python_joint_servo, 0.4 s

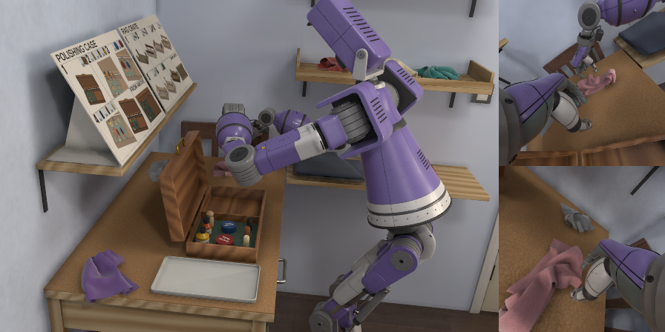R joints 60 24 -25 75 40 -64 -9, 623 -184 41, 1 1 -100, 91 42 2, 32, tips 15 14 125, 15 77 125, 6 44 74, -10 40 66. L joints 80 32 -57 101 62 -69 2, 524 28 152, 0 0 -100, -59 81 0, 35, tips 15 -22 125, 24 -72 126, 6 -72 125, -10 -40 66. Torso joints 454. Base. Camera -332 1453 826, 44 -80 -39, -86 -50 5
right.servo_j([1.041, 0.414, -0.435, 1.313, 0.694, -1.114, -0.163])
right.gripper.move(0.032)
right.move_thumb(0.015, 0.014, 0.125)
right.move_index(0.015, 0.077, 0.125)
right.move_middle(0.006, 0.044, 0.074)
right.move_ring(-0.010, 0.040, 0.066)
left.servo_j([1.391, 0.566, -1.002, 1.755, 1.087, -1.206, 0.040])
left.gripper.move(0.035)
left.move_thumb(0.015, -0.022, 0.125)
left.move_index(0.024, -0.072, 0.126)
left.move_middle(0.006, -0.072, 0.125)
left.move_ring(-0.010, -0.040, 0.066)
torso.move(0.454)
base.move(0.000, 0.000, 0.000)

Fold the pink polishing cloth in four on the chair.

right.servo_j([1.022, 0.399, -0.440, 1.265, 0.686, -1.057, -0.181])
right.gripper.move(0.023)
right.move_thumb(0.014, 0.017, 0.124)
right.move_middle(0.006, 0.044, 0.075)
right.move_ring(-0.010, 0.041, 0.066)
